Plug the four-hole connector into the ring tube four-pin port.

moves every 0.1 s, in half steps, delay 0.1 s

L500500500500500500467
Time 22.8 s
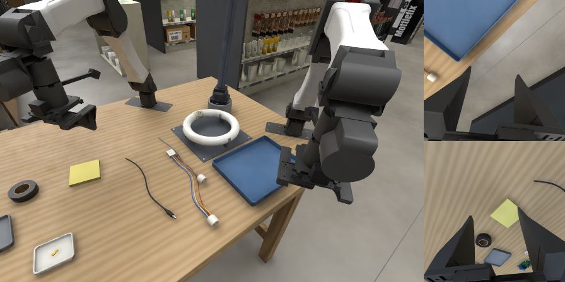C539 R414593374501600503596500470075 L555594331500600502596501471075

L496502496499496497500
L485506490496492496500
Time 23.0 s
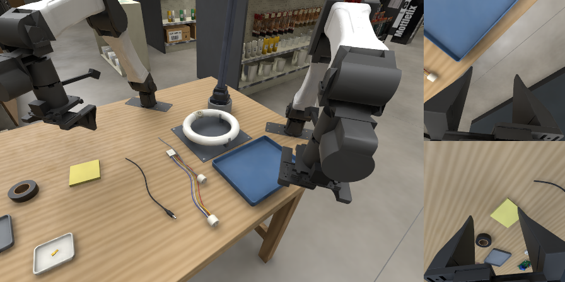C539 R414593374501600503596500470075 L555594331500600502596500471059

L467510481491480491500
L444512477485468486500
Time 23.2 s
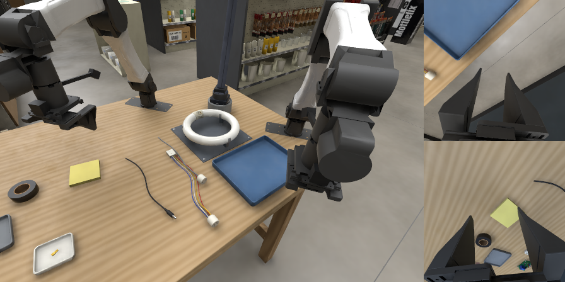C539 R414593374501600503596500470075 L554594330502600500597498475042

L417518470475454483500
L392526465466442483500
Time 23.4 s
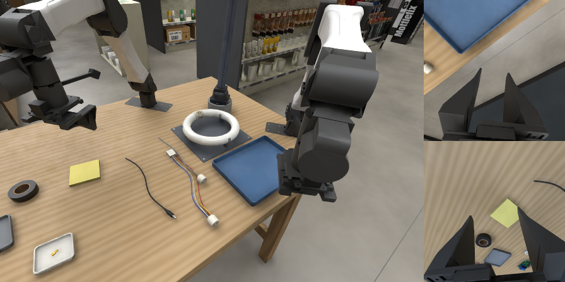C539 R414593374501600503596500470075 L548595328508600495599492488042

L376532461460436487500
L368532464455436491500
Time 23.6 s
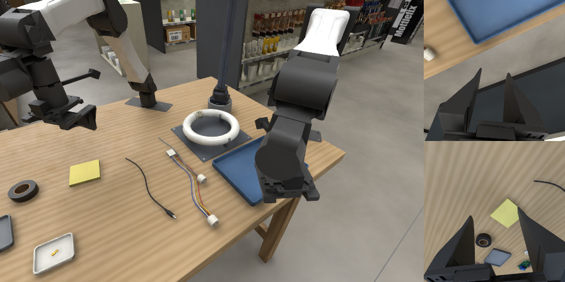C539 R414593374501600503596500470075 L537598324515598485599486510042

L375530469454440498500
L388530478456450503500
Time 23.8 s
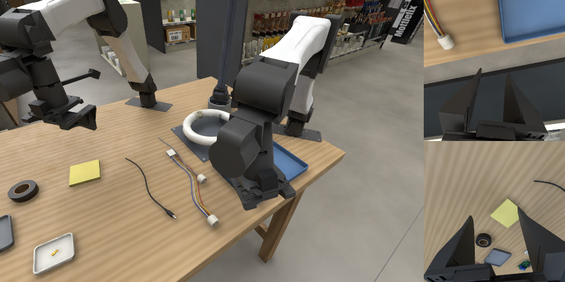C539 R414593374501600503596500470075 L524601321522594475593487533042

L411530485464462505500
L430530488474472503500
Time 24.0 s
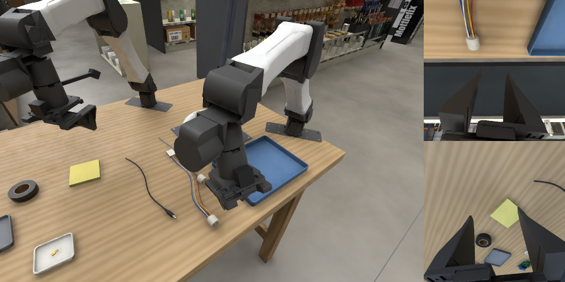C539 R414593374501600503596500470075 L514603319526590465587494549042

L451528491484482501500
L471526495491490500500
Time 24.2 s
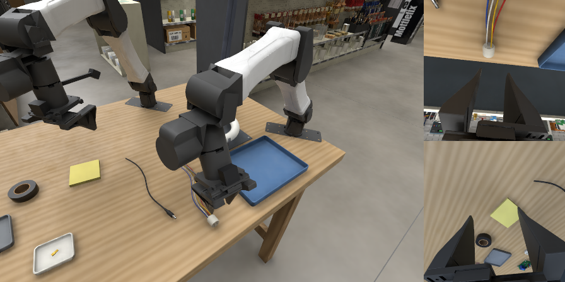C539 R414593374501600503596500470075 L508606318528588461582499557042

L487518498
L493512496498498499500
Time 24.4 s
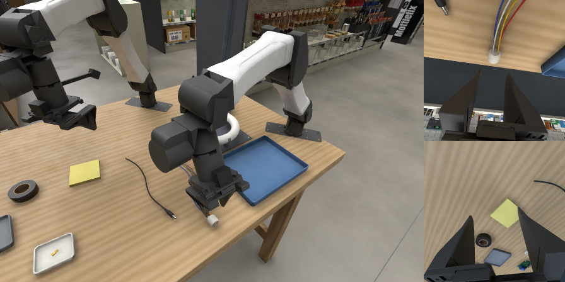C539 R414593374501600503596500470075 L506607318529587460581500559042

hold
hold
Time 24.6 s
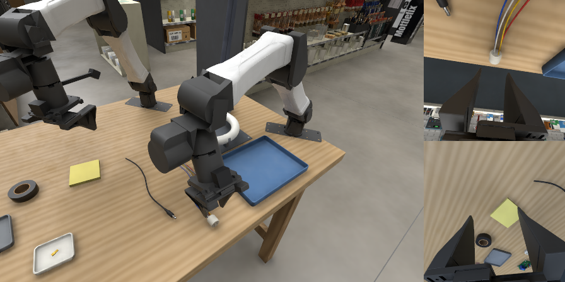C539 R414593374501600503596500470075 L506608318529587460581501559042

L499510497499498497500
L498520495499496497500
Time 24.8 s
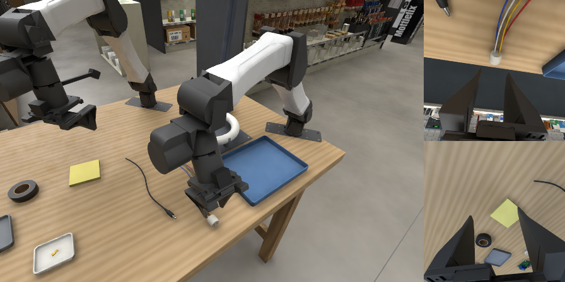C539 R414593374501600503596500470075 L506608318529587460581501559042

L498534495499492497500
L501550498
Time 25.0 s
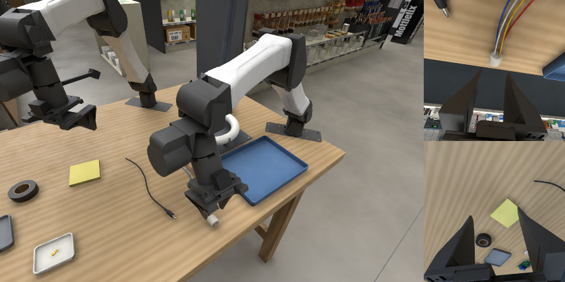C539 R414593374501600503596500470075 L506609317530587460580500560042

L505560503502496496500
L506554505
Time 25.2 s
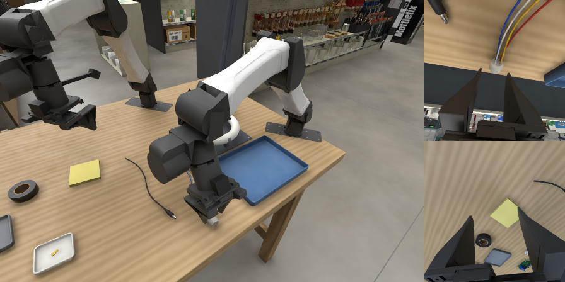C539 R414593374501600503596500470075 L506614317531587460578501562042

L505536503
L502524501
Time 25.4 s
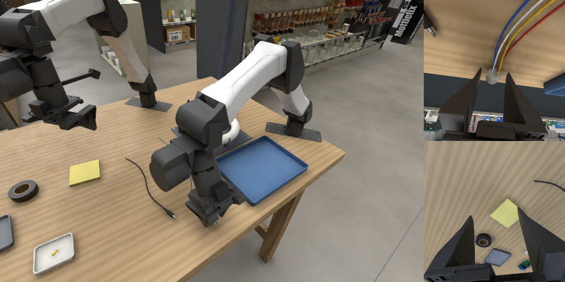C539 R414593374501600503596500470075 L506618317532587461578499562042

L503520504
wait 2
L504520502501500498471
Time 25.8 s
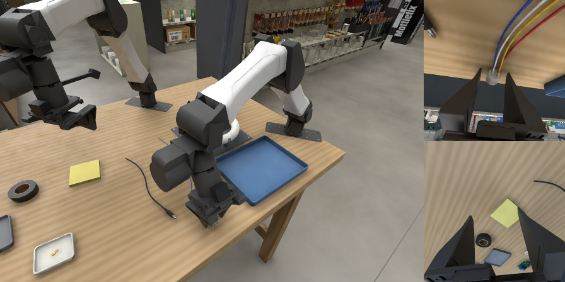C539 R414593374501600503596500470075 L506618317531587461578500562042

hold
L508520506503500495500
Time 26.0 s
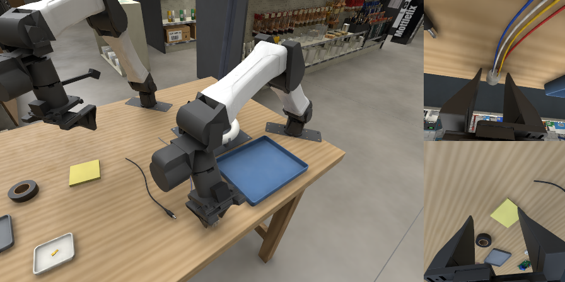C539 R414593374501600503596500470075 L505618317530587460578501562031

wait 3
L497508501501502498500
L484492497496504503500
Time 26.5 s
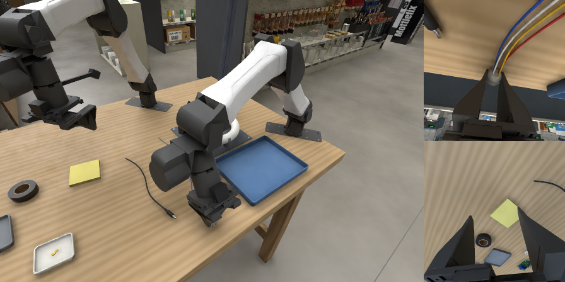C539 R414593374501600503596500470075 L505618317530586460579502562021

L467464490491508509500
L447432490488514514500
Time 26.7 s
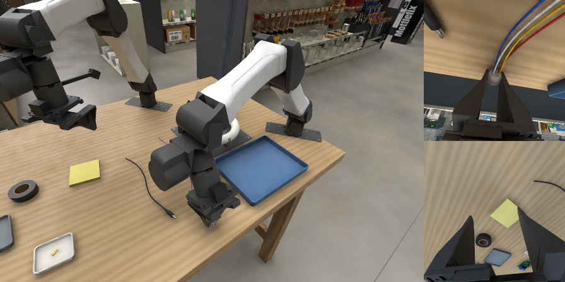C539 R414593374501600503596500470075 L504617316529586459579503561021

L429406499485524517500
L418390513486538515500
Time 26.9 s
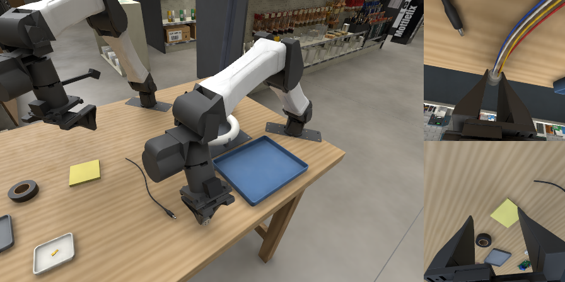C539 R414593374501600503596500470075 L499611315523586454582508557021

L416382539488554510500
L420378563489568504500
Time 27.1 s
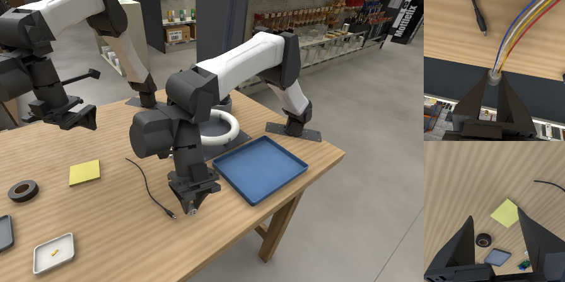C539 R414593374501600503596500470075 L491603317513585449589513544021

L434382588492578494500
L448392606495586487500
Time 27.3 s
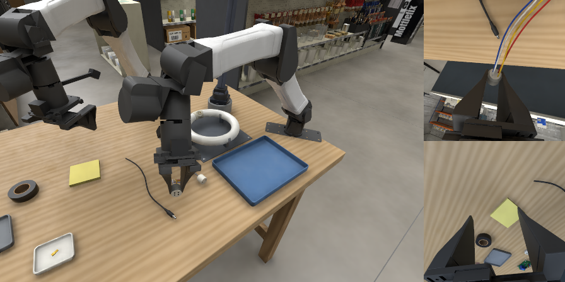C539 R414593374501600503596500470075 L483593324501583445597513521021

L465416616498588477500
L481438620498588472500
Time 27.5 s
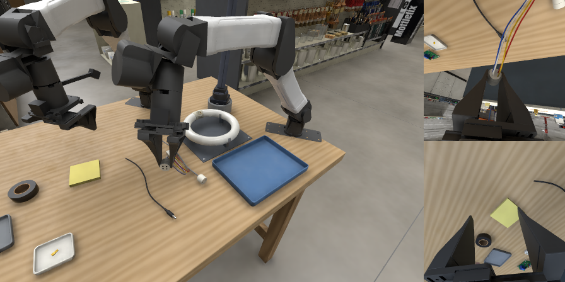C539 R414593374501600503596500470075 L478584334490583446599506492021

L494450622497588470500
L503456620497586470500
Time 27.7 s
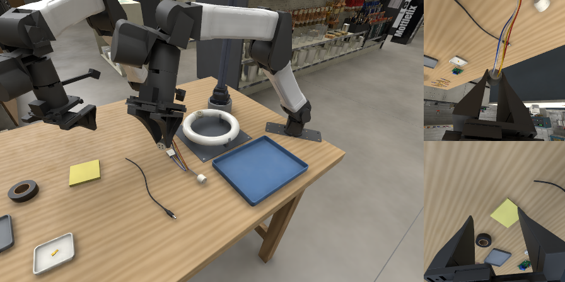C539 R414593374501600503596500470075 L476580346484585449593496463021

L514468616497586470500
L524480614499586466500
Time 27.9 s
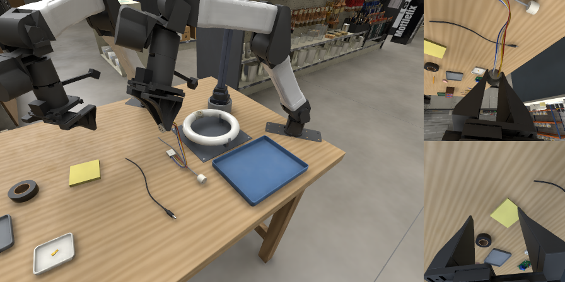C539 R414593374501600503596500470075 L476577360477587456572484432021

L530492611500586464500
L532500607500584464500
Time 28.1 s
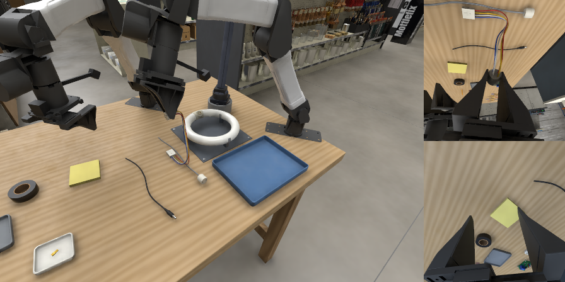C539 R414593374501600503596500470075 L478576368477589461553478418021

L538510604499584462500
L542516601499584462500
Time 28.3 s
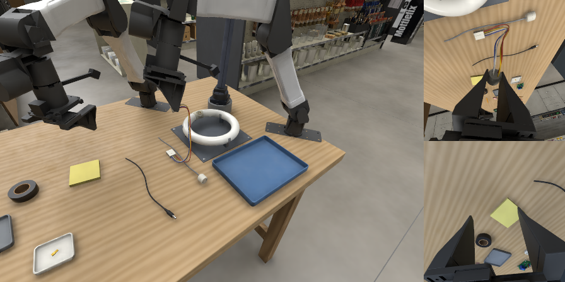C539 R414593374501600503596500470075 L480577378478592468525473407021

L548524597502584461500
L552530593502582459500
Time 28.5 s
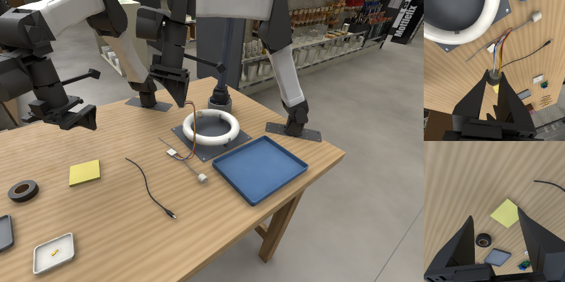C539 R414593374501600503596500470075 L484580388482595473494472404021

L556536586503578457500
L556542577503572457500
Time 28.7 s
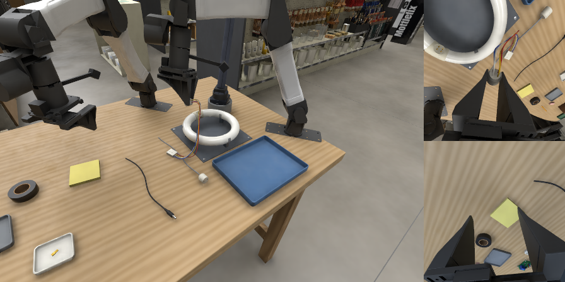C539 R414593374501600503596500470075 L488584397489597478464476410021

L554552562502560459500
L550558553501550458500
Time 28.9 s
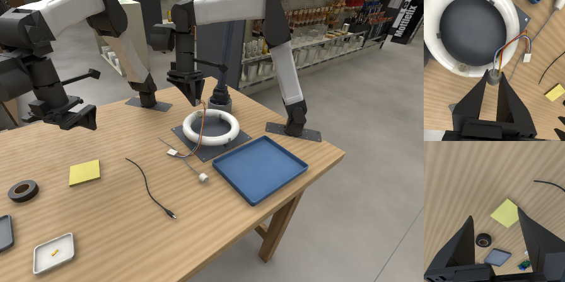C539 R414593374501600503596500470075 L493589404499598481441484421021

L539554539501536462500
L527552527500524469500
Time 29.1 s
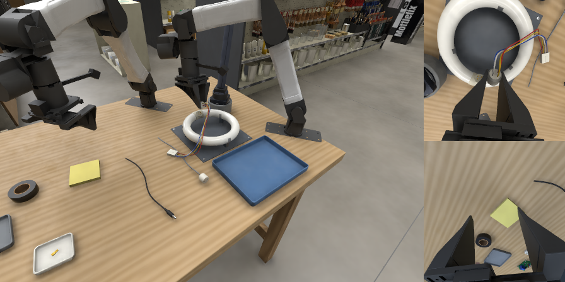C539 R414593374501600503596500470075 L497594409509598480428492431021

L518544518500514478500
L512532508499508484500
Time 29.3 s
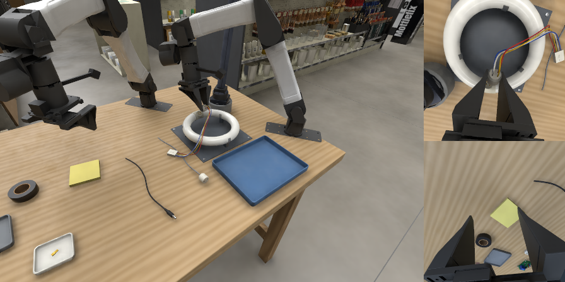C539 R414593374501600503596500470075 L499598411515597479423498436021

L507520504
hold
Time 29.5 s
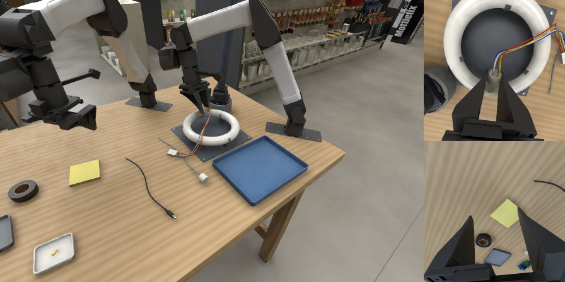C539 R414593374501600503596500470075 L499600412518596479422501437021

hold
hold
L492510512501502498500
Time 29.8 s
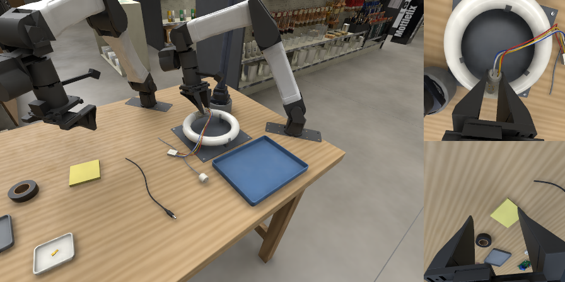C539 R414593374501600503596500470075 L500600412518596479422501437021

L481512520500502500500
L478514522
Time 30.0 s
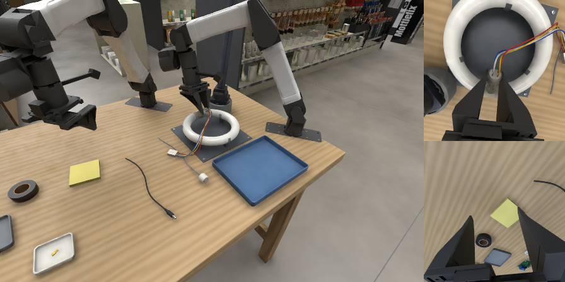C539 R414593374501600503596500470075 L499601412518596479422501438021

L481516520
L489512513
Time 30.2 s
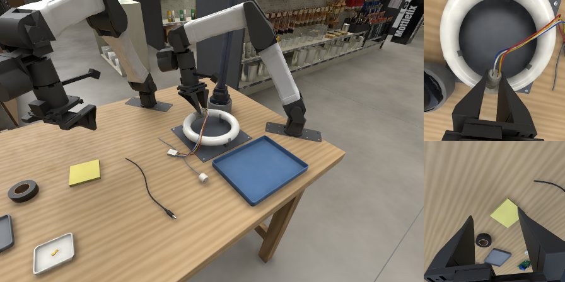C539 R414593374501600503596500470075 L497602414518596478421501438021

hold
hold
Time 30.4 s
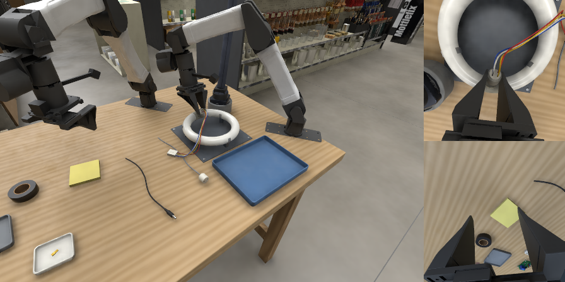C539 R414593374501600503596500470075 L496602415518596478421501438021

L499506506
L498508508501498498500
L498510508
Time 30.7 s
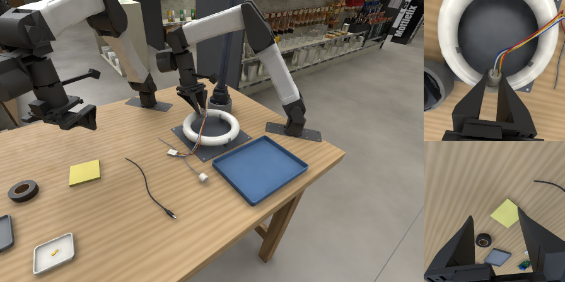C539 R414593374501600503596500470075 L496603415518596478421501438021

L498510508
hold
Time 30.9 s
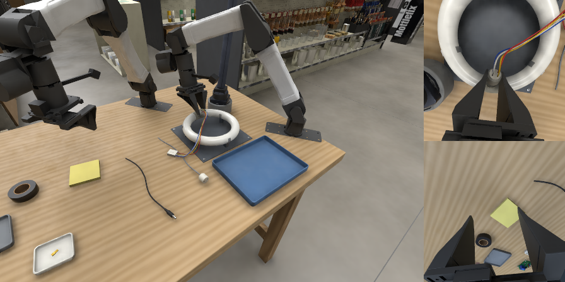C539 R414593374501600503596500470075 L496603415518596479422501438021

L498506508501500498500
hold
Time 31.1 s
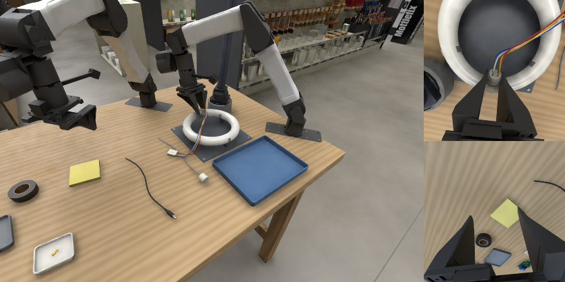C539 R414593374501600503596500470075 L496603416518596478422501438021

L497506505
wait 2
L494508508501500503500
L488512512503500504500
L480518522507500508500
L471524532513500511500
